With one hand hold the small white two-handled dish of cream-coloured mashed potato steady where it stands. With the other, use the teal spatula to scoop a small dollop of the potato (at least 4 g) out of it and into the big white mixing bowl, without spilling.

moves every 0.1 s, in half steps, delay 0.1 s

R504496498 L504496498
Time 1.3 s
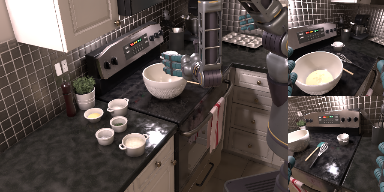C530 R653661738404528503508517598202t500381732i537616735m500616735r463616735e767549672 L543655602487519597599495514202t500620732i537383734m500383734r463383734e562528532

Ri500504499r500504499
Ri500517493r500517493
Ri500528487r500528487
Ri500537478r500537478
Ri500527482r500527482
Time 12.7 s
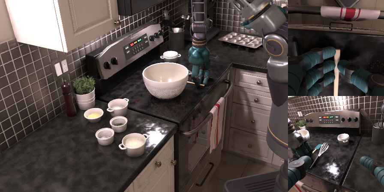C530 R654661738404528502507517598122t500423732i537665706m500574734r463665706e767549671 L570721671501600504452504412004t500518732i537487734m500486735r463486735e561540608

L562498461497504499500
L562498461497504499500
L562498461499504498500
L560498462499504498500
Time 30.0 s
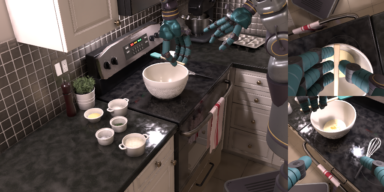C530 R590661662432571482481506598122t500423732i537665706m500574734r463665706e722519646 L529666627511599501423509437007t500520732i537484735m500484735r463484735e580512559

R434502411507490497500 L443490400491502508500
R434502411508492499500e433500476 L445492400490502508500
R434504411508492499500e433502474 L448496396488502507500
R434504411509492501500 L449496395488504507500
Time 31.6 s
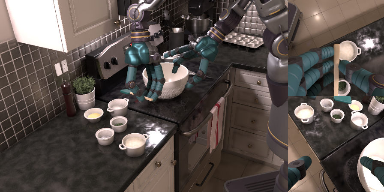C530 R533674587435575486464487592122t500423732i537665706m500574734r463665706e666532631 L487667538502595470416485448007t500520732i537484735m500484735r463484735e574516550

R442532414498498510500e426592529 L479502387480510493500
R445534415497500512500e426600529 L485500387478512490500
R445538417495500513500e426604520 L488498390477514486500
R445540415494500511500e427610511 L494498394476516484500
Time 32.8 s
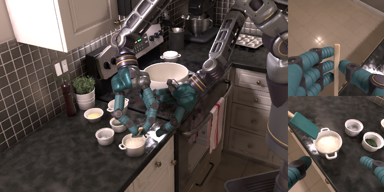C530 R498703534423561480470492595122t500423732i537665706m500574734r463665706e626589625 L483667481515572432402502480007t500520732i537484735m500484735r463484735e555531547

R492514482
hold
R503496503 Li500513494r500513494
hold
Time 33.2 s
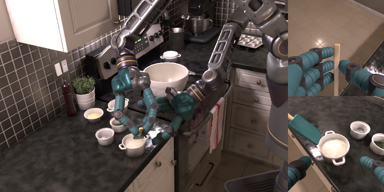C530 R495708529420557479471495596122t500423732i537665706m500574734r463665706e623600624 L483667480516570431402503481007t500520732i537484735m500484735r463484735e555531547

R500498500498500501500
hold
L504498498
L506496498
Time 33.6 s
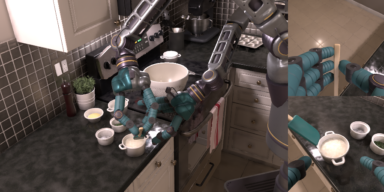C530 R494708529420556478471496596122t500423732i537665706m500574734r463665706e623601625 L483667480516570431402503481007t500520732i537485734m500484735r463484735e555531547

L506496498
hold
hold
R492508492
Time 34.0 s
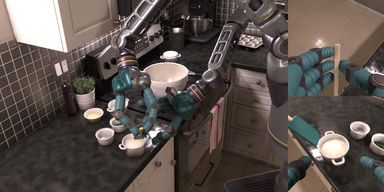C530 R495708529420556478471496596122t500423732i537665706m500574734r463665706e623601625 L484667480516570431402503481007t500520732i537485734m500484735r463484735e555531547

R479520487
R469532483
R464534481
R464532481
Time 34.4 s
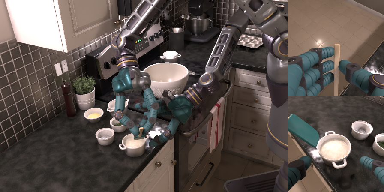C530 R490712527420556478471496596122t500423732i537665706m500574734r463665706e621605621 L484667480516570431402503481007t500520732i537485734m500484735r463484735e555531547

R465526484
R469518487
R471514488
R475508491
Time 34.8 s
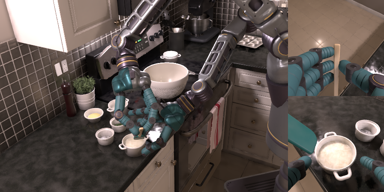C530 R482719524420556478471496596122t500423732i537665706m500574734r463665706e618611613 L484667480516570431402503481007t500520732i537485734m500484735r463484735e555531547

R480504493
R491500495
hold
hold
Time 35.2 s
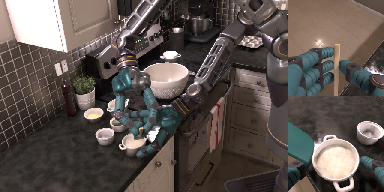C530 R477721522420556478471496596122t500423732i537665706m500574734r463665706e617613608 L484667480516570431402503481007t500520732i537485734m500484735r463484735e555531547

Rt500502500m500497500
R502496499t500507500m500491500
Rt500511500m500488500
Rt500511500m500488500
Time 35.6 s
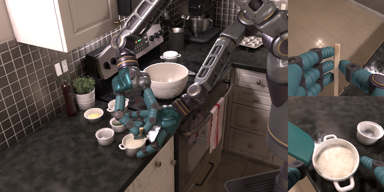C530 R478721522420556478471496596118t500425732i537665706m500571734r463665706e617614609 L484667480516570431402503481007t500520732i537485734m500484735r463484735e555531547

Rt500511500m500488500
Rt500511500m500490500
Rt500500499i500499501m500498500r500499501
Rt500503499i500496504m500493499r500496504
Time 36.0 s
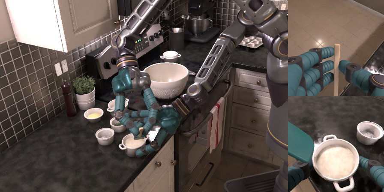C530 R477721522420556478471496596098t500435732i537665706m500561735r463665706e617614609 L484667480516570431402503481007t500520732i537485734m500484735r463484735e555531547

Rt500506499i500490508m500487498r500490508
Rt500509499i500489509m500486498r500489509
Rt500510499i500487510m500485498r500487510
Ri500493505r500493505
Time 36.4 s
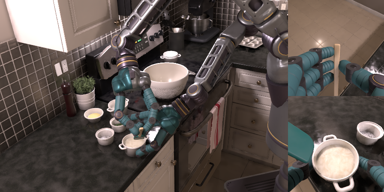C530 R477721522420556478471496596097t500435732i537650719m500560734r463650719e617614609 L484667480516570431402503481007t500520732i537485734m500484735r463484735e555531547

Ri500496503r500496503
hold
Ri500501499r500501499
hold
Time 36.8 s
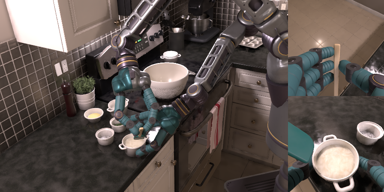C530 R477721522420556478471496596097t500435732i537643724m500560734r463643724e617614609 L484667480516570431402503481007t500520732i537485734m500484735r463484735e555531547

hold
Ri500497502r500497502
R506494498i500495503r500495503
hold
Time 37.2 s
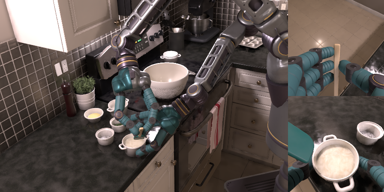C530 R477721522420556478471496596097t500435732i537641725m500560734r463641725e617614609 L484667480516570431402503481007t500520732i537485734m500484735r463484735e555531547

hold
Ri500498501r500498501
hold
Ri500498501r500498501 L501502502
L495512504
Ri500498501r500498501 L488524507500502500500
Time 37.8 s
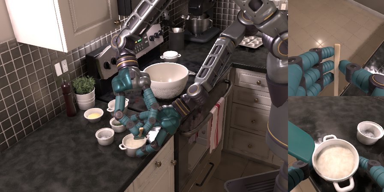C530 R478721522420556478471496596097t500435732i537635728m500560734r463635728e617613609 L484668480516570431402503481007t500520732i537485734m500484735r463484735e555531547

L482534510
L481538512501502502500
Ri500498501r500498501 L484536513501502502500
L488530514
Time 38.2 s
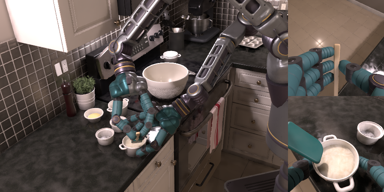C530 R478721522420556478471496596097t500435732i537634729m500560734r463634729e617613609 L480675483516570431402503481007t500520732i537485734m500484735r463484735e549537548

L496526517503502501500
L499524518
Ri500498501m500485498r500498501 L501524517503502503500
L501524517503502503500
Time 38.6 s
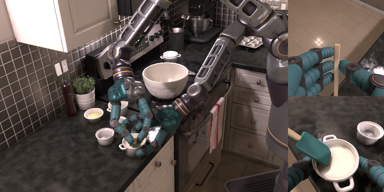C530 R478721522420556478471496596097t500435732i537632729m500560734r463632729e617613609 L477682486515571431402503482007t500520732i537485734m500484735r463484735e546541549

L501522517
L500522515504500500500
L501522513507500501500
L502520506510500502500
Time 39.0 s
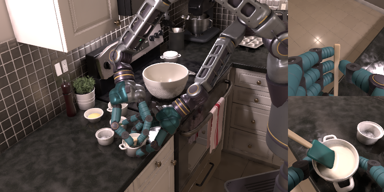C530 R478721522420556478471496596097t500435732i537631730m500560734r463631730e617613609 L477687490514572432402502482007t500520732i537485734m500484735r463484735e543543550

L504516500512500502500
R506496498 L504508494514500503500
L504498490514500503500
L506488484514500503500
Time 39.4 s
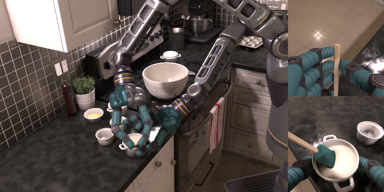C530 R478721522420556478471496596097t500435732i537631730m500560734r463631730e617613609 L477692491514577437402503482007t500520732i537485734m500484735r463484735e543543548

L506482482514500503500t500477490m500516494r500514495
R504494498 L506478482512500503500
L507478482512500502500
L508480477514500503500
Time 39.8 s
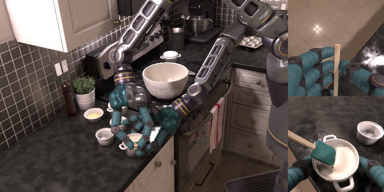C530 R478721522420556478471496596097t500435732i537631730m500560734r463631730e617613609 L477690488512582444402503483007t500520732i537485734m500485735r463484735e547539544

L508484468520500502500i500511495e515492459
L509488466523500503500e514494455
L509490466521498504500e512498460
L507492475517500504500e505502470
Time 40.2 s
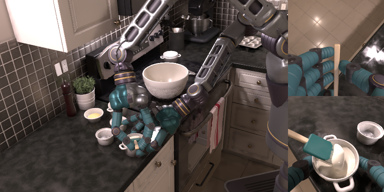C530 R478721522420556478471496596097t500435732i537631730m500560734r463631730e617613609 L478687483511588454401504484007t500520732i537485734m500485735r463484735e552535538

R504496500 Le497508482
hold
hold
hold
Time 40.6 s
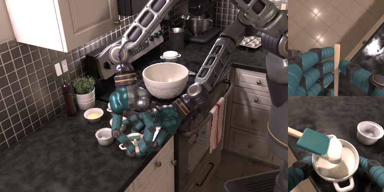C530 R478721522420556478471496596097t500435732i537631730m500560734r463631730e617614609 L478687480510591461401503484007t500520732i537484734m500485735r463484735e554534534

hold
L504496498
L504494498
hold
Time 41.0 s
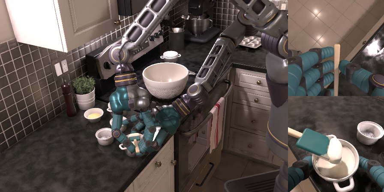C530 R478721522420556478471496596097t500435732i537631730m500560734r463631730e617613609 L478687480510591460401503484007t500520732i537484734m500485735r463484735e554534535

L504494500500498500500
L504496500
hold
L503496501
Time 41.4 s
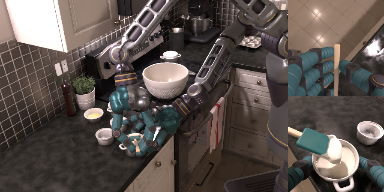C530 R478721522420556478471496596097t500435732i537631730m500560734r463631730e617614609 L479687480510591460402503483007t500520732i537484734m500485735r463484735e554534535

L505490517503498503500
L507484538505494507500
L510476561508488509500
L510470574511486511500
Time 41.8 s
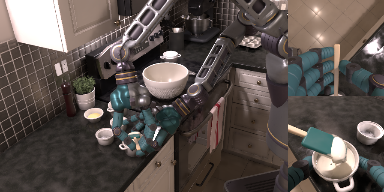C530 R478721522420556478471496596097t500435732i537631730m500560734r463631730e617613609 L479686484509592462402502481007t500520732i537484734m500485735r463484735e556532536

L506464580511484511500
L503462579513482510500
L497458575513482510500
L492452568515484509500
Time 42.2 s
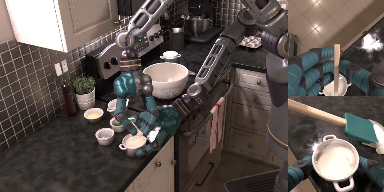C530 R478721522420556478471496596097t500435732i537631730m500560734r463631730e617614609 L480679500505595469405495470007t500520732i537484734m500485735r463484735e563525540

L488448568512488508500
R504494498 L484446565511492506500
L484448570508502503500
L487454573503512501500
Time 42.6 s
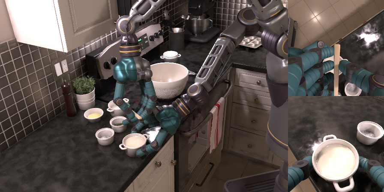C530 R478721522420556478471496596097t500435732i537631730m500560734r463631730e617613609 L477669515501597477408491461007t500520732i537484734m500485735r463484735e569520543

L495462576499520498500
L503472575497526499500
L510480574497528499500i500511496m500516493r500514494
L514484574496528500500
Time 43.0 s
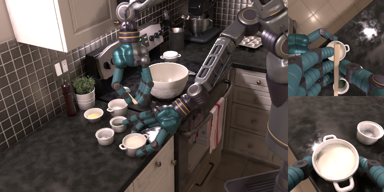C530 R478721522420556478471496596097t500435732i537631730m500560734r463631730e617613609 L475662531498597476404491473007t500520732i537484734m500485735r463484735e573517547

L517488575495526498500
L520492578495526498500
L520494578495528498500
L524494577497528497500
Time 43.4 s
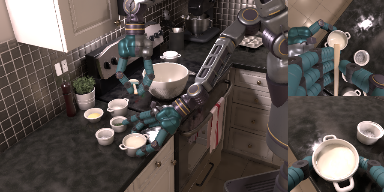C530 R478721522420556478471496596097t500435732i537631730m500560734r463631730e617613609 L478660548493596473401491494007t500520732i537484734m500485735r463484735e577514550

L525494579497528499500
L525496581496528500500
L527498584495528498500
L527500584495528498500
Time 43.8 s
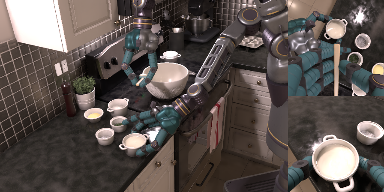C530 R478721522420556478471496596097t500435732i537631730m500560734r463631730e617613609 L483660565487595470402491515007t500520732i537484734m500485735r463484735e579513552

L528500586495530498500
L530500587496530500500
L533500593497530499500
L533500593495530498500e474514515
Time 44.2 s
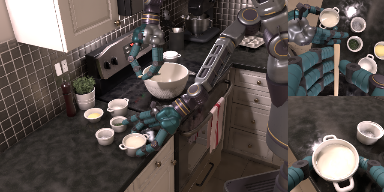C530 R478721522420556478471496596097t500435732i537631730m500560734r463631730e617613608 L488660583481593469407493537007t500520732i537484734m500485735r463485735e578513556

L530502592493528499500e465520519
L529508585490526502500e461524525
L529514574486520508500
L525520559481512512500
